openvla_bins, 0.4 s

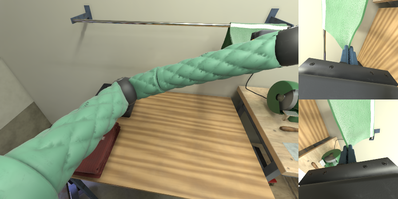R 551 -157 494, 13 -25 96, 6 -96 -26, 3. L 357 -175 517, 13 -25 96, -6 96 26, 3. Base. Head 0 41. Camera 1532, -1 -75 -66

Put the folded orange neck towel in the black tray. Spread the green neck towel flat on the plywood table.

117 122 93 95 125 131 1 118 122 93 94 126 132 6 128 128 128 128 128
